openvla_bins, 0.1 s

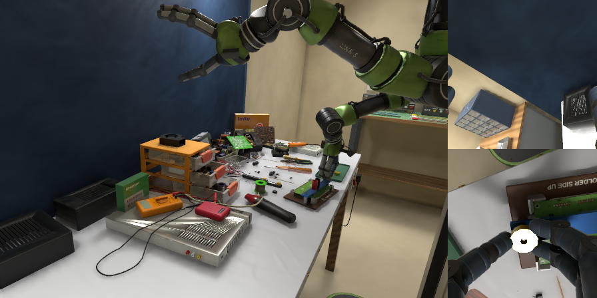R 405 104 1106, -5 95 30, -71 18 -68, 14, tips 0 -17 144, 12 15 146, -12 15 146. L -98 -210 593, -99 1 15, 12 64 76, 126, tips 0 75 145, 12 -74 147, -12 -74 147. Base. Camera 475, 3 -95 -30

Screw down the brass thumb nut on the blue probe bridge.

128 128 128 127 168 140 0 128 128 128 128 128 128 128 128 128 128 128 128 128 128 128 255 128 128 128 128 128 128 128 128 128 128 128 128
